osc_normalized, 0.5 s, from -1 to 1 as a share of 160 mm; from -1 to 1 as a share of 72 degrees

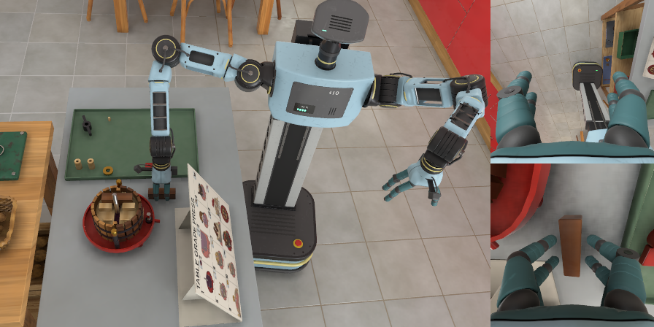R 306 -495 30, 13 1 -99, -99 -11 -13, 42, tips 19 -30 131, 19 28 131, -19 29 131, -19 -29 131. L 489 228 413, 0 0 -100, 0 -100 0, 112, tips 19 66 131, 19 -66 131, -19 -66 131, -19 66 131. Base. Camera 1238 -321 1453, -61 6 -79, -4 99 11

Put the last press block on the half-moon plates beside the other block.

[0.005, -0.007, 0.023, -0.004, 0.067, 0.007, 0.25, 0.000, 0.000, 0.000, 0.000, 0.000, 0.000, 0.000, 0.000, 0.000, 0.000, 0.000, 0.000, 0.000, 0.000, 0.000, 0.000, 0.000, 0.000, -1.00, 0.000, 0.000, 0.000, 0.000, 0.000, 0.000, 0.000, 0.000, 0.000, 0.000, 0.000, 0.000, 0.000, 0.000, 0.000]
